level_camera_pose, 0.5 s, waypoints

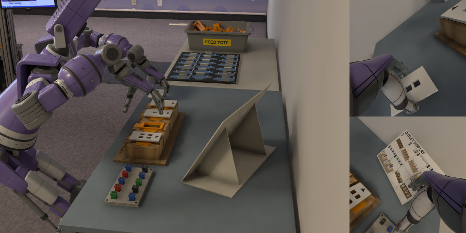R -109 596 1464, 0 100 0, 100 0 7, 96, tips 15 -12 123, 21 106 124, 4 106 125, -13 107 122. L -91 801 2187, 0 100 0, -99 0 12, 66, tips 15 -5 124, 24 -86 125, 6 -86 125, -10 -41 57. Base. Camera 843, 0 39 92, 100 0 0
R473649616500600500600500507096t500500500i500500500m500500500r500500500 L477700797500600500401500512066t500500500i500500500m500500500r500500500 B500500500

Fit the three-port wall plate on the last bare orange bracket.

L477696797500600500401500512051t500491500i500504500m500505500r500498498
